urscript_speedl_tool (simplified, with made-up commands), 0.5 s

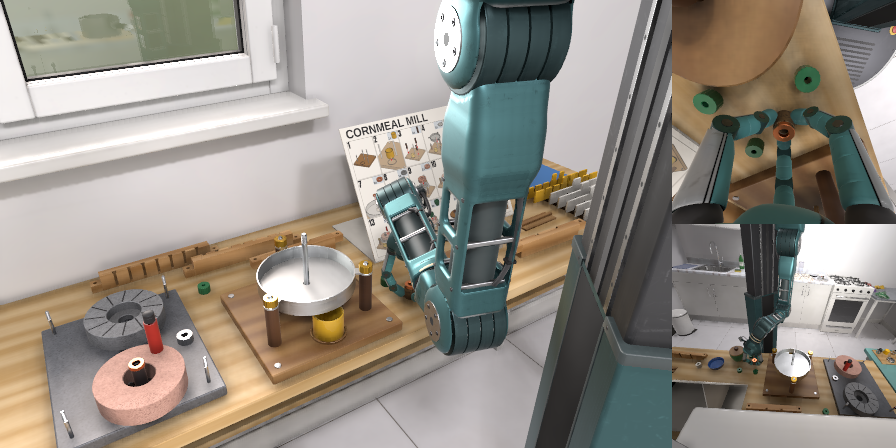R 136 636 845, 0 100 0, -53 0 -85, 19, tips 0 -18 152, 15 9 152, -15 9 152. Base. Camera 633, -1 50 87, 100 2 0

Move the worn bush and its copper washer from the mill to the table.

speedl(in_tool([0.000, 0.000, 0.000, 0.00, 0.00, 0.02]), a=5)
rq_move(208)
set_thumb([0.000, -0.035, 0.013])
set_index([0.043, 0.025, 0.019])
set_middle([-0.043, 0.025, 0.020])
set_base([0.000, 0.000, 0.000])
